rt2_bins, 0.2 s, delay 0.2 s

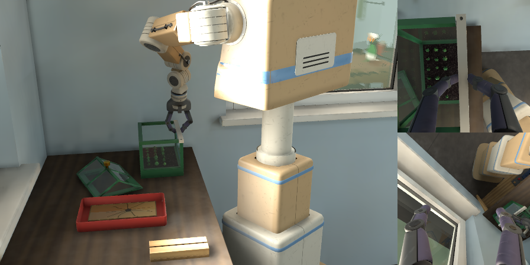R 279 -375 1222, 0 0 -100, -11 99 0, 126, tips 0 -74 146, 0 74 147. L 459 30 896, 25 -16 -96, -56 -83 0, 11, tips 0 13 145, 0 -14 146. Base. Camera -847 1102 1490, 70 -63 -34, -67 -74 -1

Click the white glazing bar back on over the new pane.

0 127 128 128 128 128 128 0 128 128 128 128 128 128 128 134 139 129 128 131 215 128 132 128 128 125 128 128 128 128
